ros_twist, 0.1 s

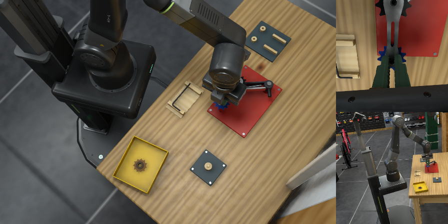R 444 -49 95, 0 1 -100, 96 -30 0, 7. Camera 494 -456 1109, -18 31 -94, 96 28 -9

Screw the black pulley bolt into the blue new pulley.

twist: {linear: {x: 0.001, y: 0.000, z: -0.005}, angular: {x: -0.02, y: 0.02, z: -2.11}}
gripper: {position: 0.000}
